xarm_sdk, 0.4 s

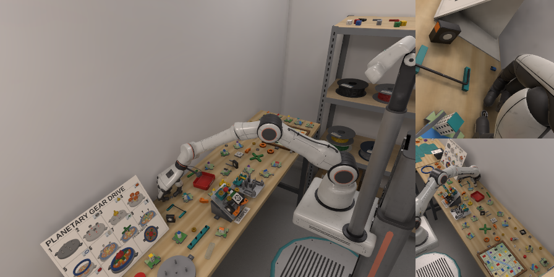R 769 380 -1, 16 -4 -99, 35 94 2, 10, tips 24 44 155, 25 88 156, 9 62 105, -14 57 94, -31 56 85. Base. Camera -60 1024 1004, 54 -65 -54, -80 -60 -8
arm.set_servo_cartesian([769.0, 379.9, -1.0, 179.0, 9.6, 159.2])
arm.set_gripper_position(61)
arm.move_thumb(24.1, 44.1, 154.7)
arm.move_index(25.0, 88.5, 156.0)
arm.move_middle(8.8, 62.0, 105.4)
arm.move_ring(-13.8, 57.4, 93.8)
arm.move_little(-30.6, 55.6, 84.6)
base.move(0.0, 0.0, 0.0)

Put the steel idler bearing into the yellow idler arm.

arm.set_servo_cartesian([768.8, 379.3, -3.2, 179.2, 9.6, 159.2])
arm.set_gripper_position(18)
arm.move_thumb(24.0, 49.2, 154.6)
arm.move_index(24.9, 84.6, 156.9)
arm.move_middle(9.2, 62.0, 105.5)
arm.move_ring(-13.8, 57.5, 94.0)
arm.move_little(-30.4, 55.6, 84.6)
base.move(-0.1, 0.0, 0.0)
